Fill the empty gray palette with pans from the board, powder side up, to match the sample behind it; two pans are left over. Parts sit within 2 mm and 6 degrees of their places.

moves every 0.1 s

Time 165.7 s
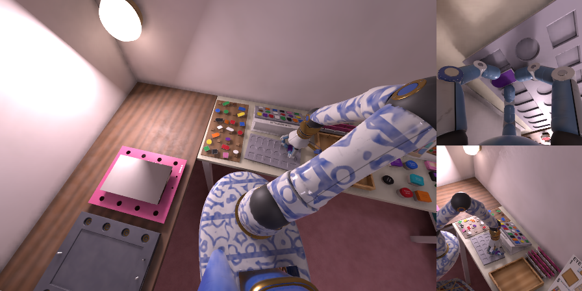C561 R589677344499600501402499480026t500476632i516509631m481511632e584549295

R500494500t500496500i506504501m496502500
R499491500i506504501m496502500
R495487501t500499500i505503501
R490485503
R479489506
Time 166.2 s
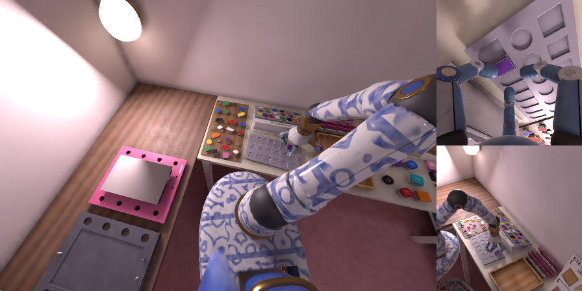C561 R586671345499600501402500480037t500473632i522513632m477513633e581546293

R468494508500502500500
R458498507498509500500
R451499505497518500500
R448500503496526500500
R449500501495532500500
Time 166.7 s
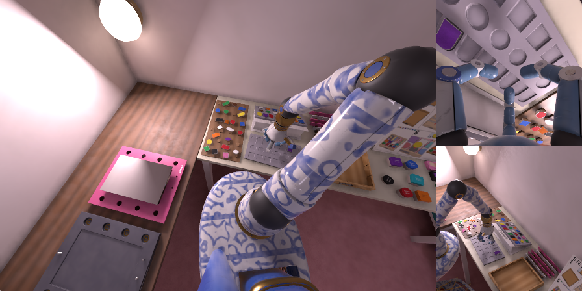C561 R561670347499600496401500511037t500473632i523513632m477513633e568542301

R448500501494535500500
R448500503494535499500
R448500507494536498500e477504521
R450500512493535498500e478508523
R453500521493535497500e477512526
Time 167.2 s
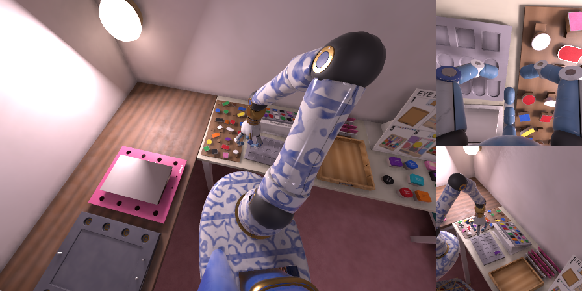C561 R533670351497599485429509569037t500473632i523513632m477513633e553542313

R458500529494535496500e478515528
R463500537494535495500
R471500541494535495500
R480501539494534494500
R487501534494533493500
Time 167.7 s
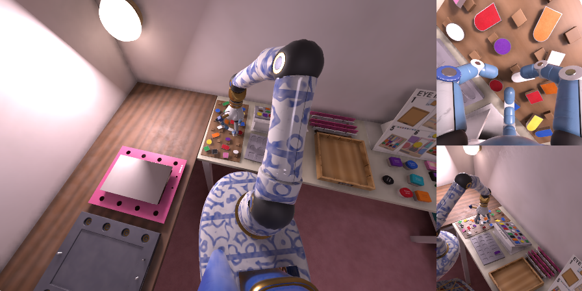C561 R517671370495597475487525596037t500473632i523513632m477513633e542553329

R493501526495528493500
R496501517496522495500
R498501508498512497500
R500500503
hold
